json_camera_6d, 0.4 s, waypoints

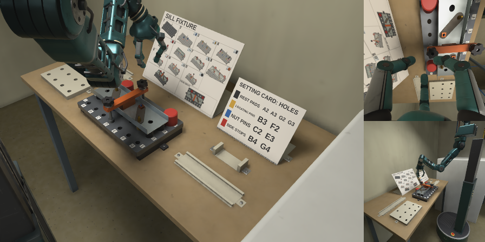R -122 -215 1083, 0 75 66, -99 11 -13, 46, tips 0 -31 152, 27 15 152, -27 16 152. Base. Camera 776, 1 -76 -66
{"arm": {"position": [-0.122, -0.215, 1.083], "rotation": [0.169, 0.648, -0.743, -0.986, 0.110, -0.128], "gripper": 0.046, "thumb": [0.000, -0.031, 0.152], "index": [0.027, 0.015, 0.152], "middle": [-0.027, 0.016, 0.152]}, "base": [0.000, 0.000, 0.000]}

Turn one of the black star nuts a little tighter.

{"arm": {"position": [-0.112, -0.238, 1.073], "rotation": [0.169, 0.646, -0.744, -0.986, 0.110, -0.128], "gripper": 0.046, "thumb": [0.000, -0.031, 0.152], "index": [0.027, 0.016, 0.152], "middle": [-0.028, 0.015, 0.152]}, "base": [0.000, 0.000, 0.000]}
